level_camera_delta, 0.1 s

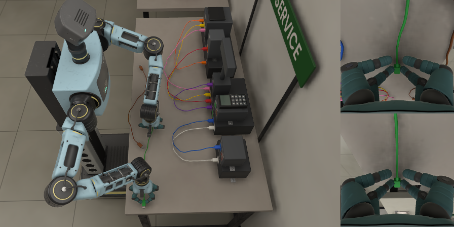R -110 1248 336, 0 97 -26, 100 0 1, 17, tips 19 -17 109, 19 17 109, -19 13 129, -19 -14 130. L -85 1247 708, 2 97 25, -100 0 9, 17, tips 19 17 109, 19 -16 109, -19 -14 129, -19 13 130. Base. Camera 1270, 0 85 53, 100 -1 0

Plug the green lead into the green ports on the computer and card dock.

R507454511500489500501t500500500i500500500m500486494r500514494 L518460505500517500501t500500500i500500500m500514494r500486494 B500500500
